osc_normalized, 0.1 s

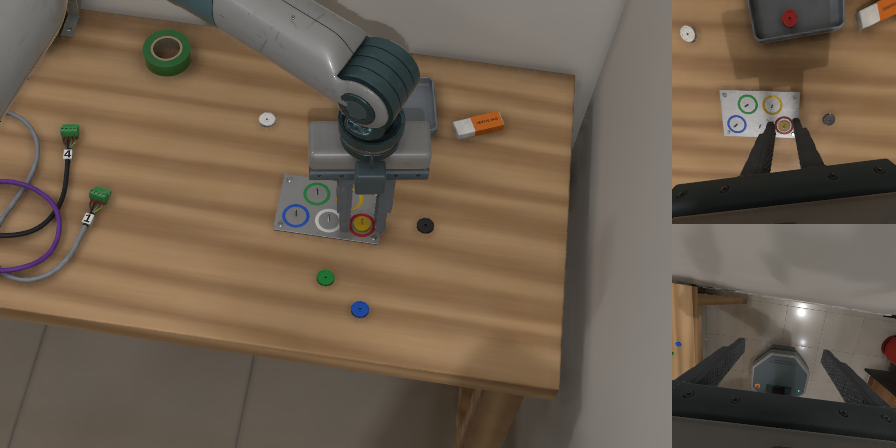R 634 53 295, 0 0 -100, 0 -100 0, 128. L 475 572 19, 0 0 -100, 98 17 0, 30. Camera 516 -110 1152, -5 51 -86, 99 15 3

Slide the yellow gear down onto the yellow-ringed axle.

[0.000, 0.000, 0.000, 0.000, 0.000, 0.000, -1.00, 0.000, 0.000, 0.000, 0.000, 0.000, 0.000, 0.54]
